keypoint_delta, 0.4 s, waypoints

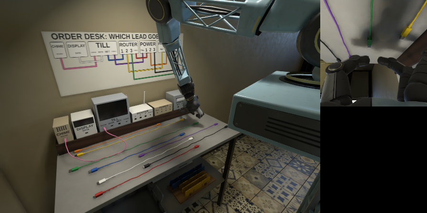R 251 495 965, 36 88 33, -59 -6 81, 19, tips 0 -22 158, 30 125 157, 0 20 160, -30 125 157. Base. Camera 1366, -1 40 92, 100 2 0

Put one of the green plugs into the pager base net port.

R495566485504500494501499503t500499500i500500500m500501500r500500500 B500500500
